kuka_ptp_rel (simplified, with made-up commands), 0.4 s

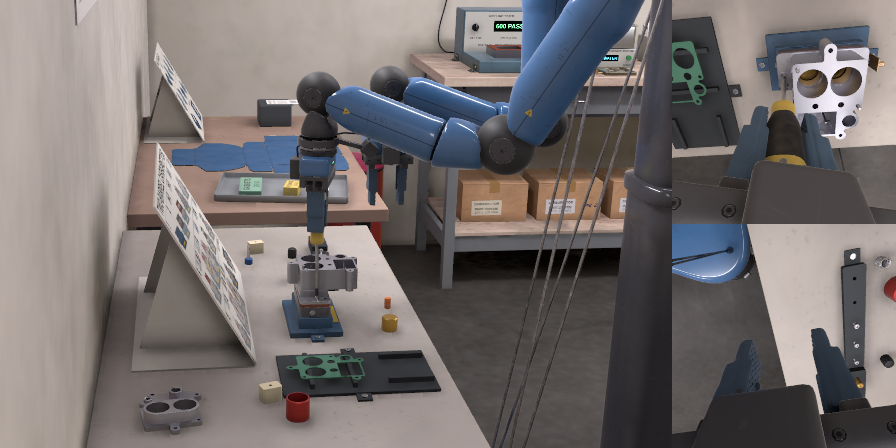R joints 0 -11 121 0 -110 -90, 360 -215 177, 0 0 -100, 100 0 0, 46. L joints -23 22 85 0 -108 7, 527 27 205, 0 0 -100, -27 -96 0, 28. Torso joints 845. Base. Camera 749 1764 746, -14 -94 -30, -99 14 2

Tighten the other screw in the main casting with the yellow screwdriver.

L: PTP_REL {A1 0.09, A2 -0.23, A3 0.45, A4 -0.10, A5 0.16, A6 50.75}
L: GRIP(0.0)
